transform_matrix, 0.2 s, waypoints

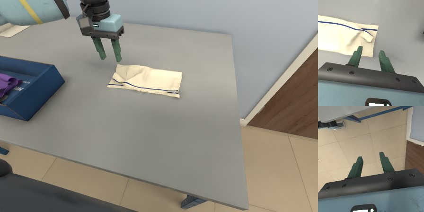R 467 -287 152, 1 1 -100, 100 0 1, 46. L 607 276 88, 0 -1 -100, 0 100 -1, 46. Base. Head 14 52. Camera 232 18 366, 60 15 -79, 24 -97 0
right matrix: 0.004 1.000 0.014 0.467 1.000 -0.004 0.006 -0.287 0.006 0.014 -1.000 0.152; gripper: 0.046
left matrix: -1.000 0.003 -0.003 0.607 0.003 1.000 -0.009 0.276 0.003 -0.009 -1.000 0.088; gripper: 0.046
base: 0.000 0.000 0.000
head: 0.245 0.907

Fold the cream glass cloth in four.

right matrix: 0.005 1.000 0.010 0.466 1.000 -0.005 0.003 -0.289 0.003 0.010 -1.000 0.152
left matrix: -1.000 -0.001 -0.002 0.608 -0.001 1.000 -0.009 0.276 0.002 -0.009 -1.000 0.088
